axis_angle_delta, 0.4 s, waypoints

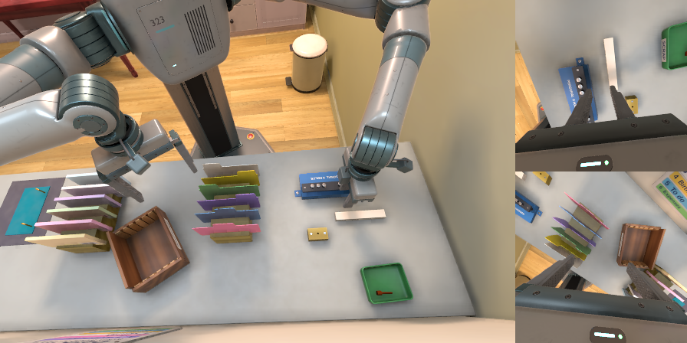R 468 -233 275, 0 0 -100, 0 -100 0, 128. L 685 169 86, 0 0 -100, 87 -48 0, 44. Base. Camera 823 -132 789, -44 16 -88, 51 85 -10

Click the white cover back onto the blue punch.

right position: 0.0 0.0 0.0; rotation: -0.07 -0.99 0.14 0.1
left position: 5.7 2.5 -3.4; rotation: 0.36 -0.93 -0.10 0.9
base: 0.0 0.0 0.0
